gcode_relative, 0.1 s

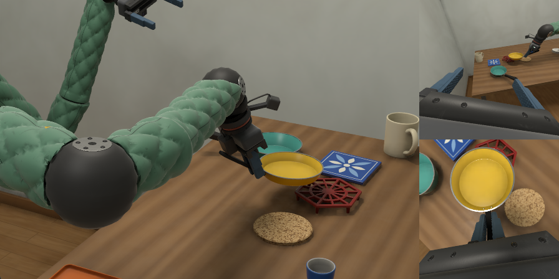R 762 -246 93, 38 10 -92, 24 -97 -1, 12. L 673 321 299, 67 -71 -23, -74 -59 -32, 110. Camera 364 -1482 729, 21 89 -40, 97 -23 0

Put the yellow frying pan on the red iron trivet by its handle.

T1 G91 G1 X17.1 Y-4.3 Z-2.8 A0.0 B-0.2 C0.1 S0.0
T2 G91 G1 X-0.1 Y0.1 Z0.0
